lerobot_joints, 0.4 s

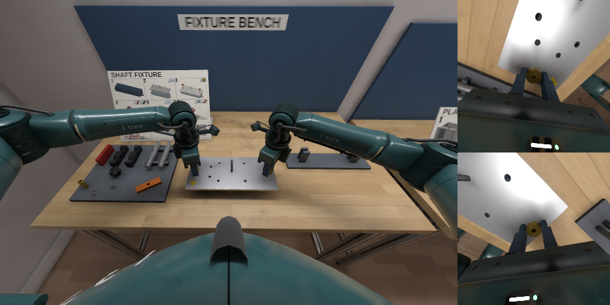R joints 70 36 -78 101 -106 93 11, 453 -137 59, 1 0 -100, 79 -61 0, 29. L joints 85 33 -96 99 -96 82 -8, 455 118 60, 0 0 -100, -96 -27 0, 29. Torso joints 428. Base. Head 0 46. Camera 111 1 493, 70 0 -72, 0 -100 0
{"right_j1.pos": 70.4, "right_j2.pos": 36.0, "right_j3.pos": -77.9, "right_j4.pos": 101.2, "right_j5.pos": -105.8, "right_j6.pos": 93.0, "right_j7.pos": 10.8, "right_grip.pos": 26, "left_j1.pos": 85.1, "left_j2.pos": 33.2, "left_j3.pos": -96.4, "left_j4.pos": 99.3, "left_j5.pos": -95.7, "left_j6.pos": 81.7, "left_j7.pos": -7.7, "left_grip.pos": 26, "t1.pos": 428.3, "forward.pos": 0.0, "left.pos": 0.0, "turn_left.pos": 0.0, "pan.pos": 0.0, "tilt.pos": 45.8}

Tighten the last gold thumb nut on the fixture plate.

{"right_j1.pos": 66.9, "right_j2.pos": 35.7, "right_j3.pos": -73.6, "right_j4.pos": 101.9, "right_j5.pos": -108.0, "right_j6.pos": 96.0, "right_j7.pos": 64.8, "right_grip.pos": 0, "left_j1.pos": 85.9, "left_j2.pos": 33.1, "left_j3.pos": -97.7, "left_j4.pos": 99.5, "left_j5.pos": -95.2, "left_j6.pos": 80.6, "left_j7.pos": -61.7, "left_grip.pos": 0, "t1.pos": 428.8, "forward.pos": 0.0, "left.pos": 0.0, "turn_left.pos": 0.0, "pan.pos": 0.1, "tilt.pos": 45.7}
